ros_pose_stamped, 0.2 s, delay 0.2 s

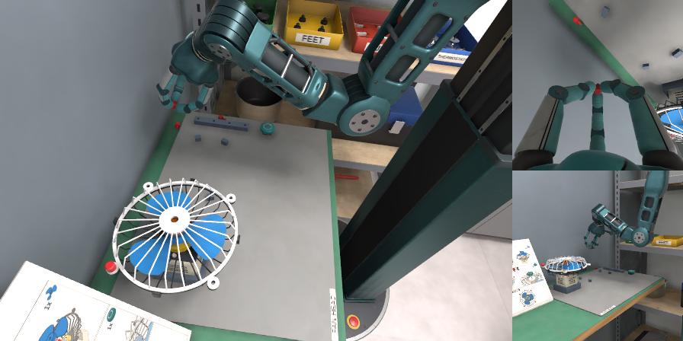R 502 -73 182, 47 -3 -88, -11 99 -10, 9, tips 0 -13 152, 11 7 152, -11 6 153. Base. Camera 362 426 578, -6 -63 -77, -100 0 8
pose: {position: {x: 0.5019, y: -0.0728, z: 0.1824}, orientation: {x: -0.068, y: 0.967, z: -0.034, w: 0.243}}
gripper: {position: 0.0088}
thumb: {thumb_x: 0.0000, thumb_y: -0.0126, thumb_z: 0.1519}
index: {index_x: 0.0113, index_y: 0.0065, index_z: 0.1517}
middle: {middle_x: -0.0108, middle_y: 0.0063, middle_z: 0.1526}
base: {forward: 0.0000, left: 0.0000, turn_left: 0.000}

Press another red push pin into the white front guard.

pose: {position: {x: 0.5159, y: 0.0269, z: 0.1837}, orientation: {x: -0.199, y: 0.957, z: -0.011, w: 0.209}}
gripper: {position: 0.0000}
thumb: {thumb_x: 0.0000, thumb_y: -0.0045, thumb_z: 0.1479}
index: {index_x: 0.0001, index_y: 0.0000, index_z: 0.1455}
middle: {middle_x: 0.0028, middle_y: -0.0010, middle_z: 0.1453}
base: {forward: 0.0001, left: 0.0000, turn_left: 0.000}
